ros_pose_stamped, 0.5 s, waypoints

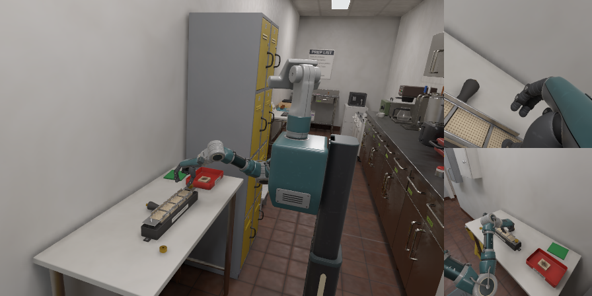R 536 -152 131, 23 3 -97, 97 -4 23, 40, tips 15 19 124, 24 74 125, 6 74 126, -10 40 66, -21 39 59. Base. Camera -16 953 665, 31 -91 -28, -94 -34 6
pose: {position: {x: 0.5361, y: -0.1520, z: 0.1315}, orientation: {x: 0.715, y: 0.689, z: 0.093, w: 0.071}}
gripper: {position: 0.0401}
thumb: {thumb_x: 0.0149, thumb_y: 0.0189, thumb_z: 0.1241}
index: {index_x: 0.0242, index_y: 0.0739, index_z: 0.1251}
middle: {middle_x: 0.0060, middle_y: 0.0740, middle_z: 0.1256}
ring: {ring_x: -0.0097, ring_y: 0.0402, ring_z: 0.0660}
little: {little_x: -0.0212, little_y: 0.0393, little_z: 0.0592}
base: {forward: 0.0000, left: 0.0000, turn_left: 0.000}

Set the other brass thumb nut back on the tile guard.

pose: {position: {x: 0.5029, y: 0.0391, z: 0.1129}, orientation: {x: 0.593, y: 0.784, z: 0.149, w: 0.111}}
thumb: {thumb_x: 0.0143, thumb_y: 0.0186, thumb_z: 0.1241}
index: {index_x: 0.0244, index_y: 0.0746, index_z: 0.1251}
middle: {middle_x: 0.0056, middle_y: 0.0744, middle_z: 0.1256}
ring: {ring_x: -0.0097, ring_y: 0.0409, ring_z: 0.0659}
little: {little_x: -0.0209, little_y: 0.0394, little_z: 0.0593}
base: {forward: 0.0002, left: -0.0001, turn_left: 0.000}
